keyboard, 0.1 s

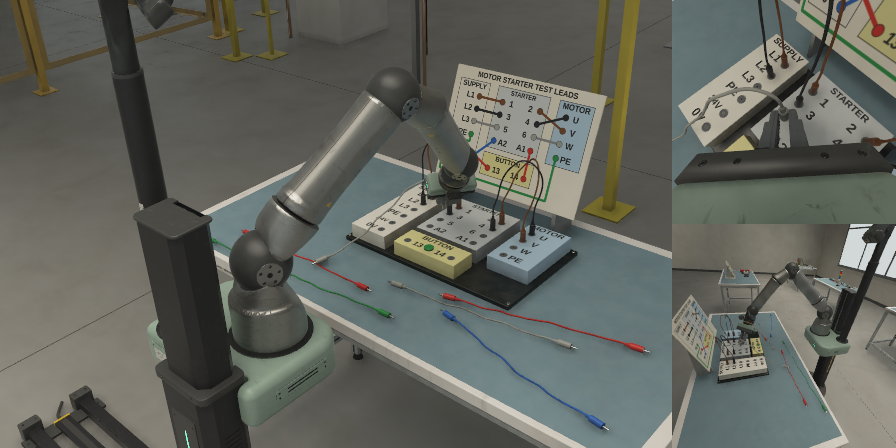R 198 925 1720, -9 74 66, 99 0 14, 12. Base. Camera 1888, -3 49 87, 100 7 0

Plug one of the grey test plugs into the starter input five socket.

> f7 w2 i1 x12
